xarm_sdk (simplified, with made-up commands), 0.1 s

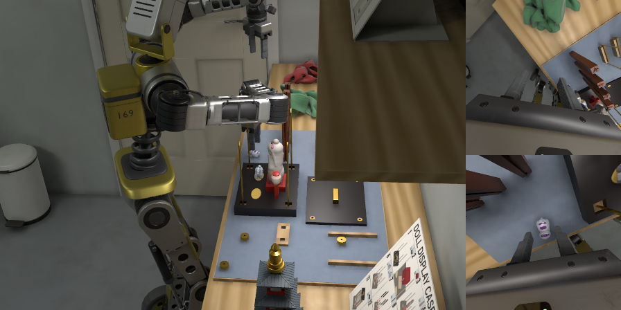R 362 86 68, 0 0 -100, -62 -78 0, 42. L 461 310 304, 0 0 -100, 31 -95 0, 57. Base. Camera -165 -1656 1186, 21 82 -54, 96 -28 -6
right.set_servo_cartesian([362.2, 86.0, 68.4, -179.9, 0.1, -38.5])
right.set_gripper_position(327)
left.set_servo_cartesian([461.0, 309.7, 303.8, -179.9, -0.1, 18.0])
left.set_gripper_position(443)
base.move(0.0, 0.0, 0.0)

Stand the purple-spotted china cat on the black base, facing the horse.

right.set_servo_cartesian([362.2, 86.0, 52.3, -179.9, 0.1, -38.6])
left.set_servo_cartesian([461.1, 309.6, 303.8, -179.9, -0.1, 18.0])
